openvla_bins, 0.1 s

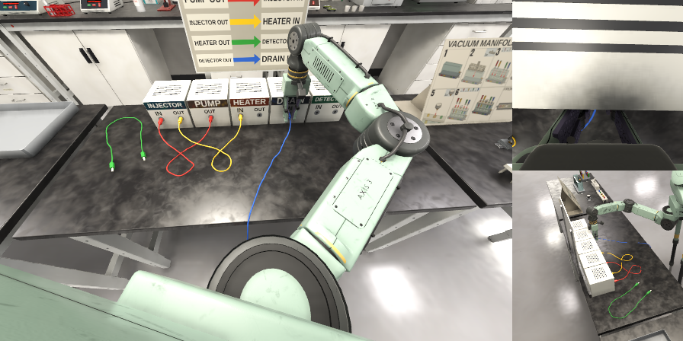R 133 -218 671, 0 60 80, 100 -7 5, 21. Base. Head 14 53. Camera 1252, 0 -61 -79

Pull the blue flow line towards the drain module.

128 128 126 130 128 128 57 128 128 128 128 128
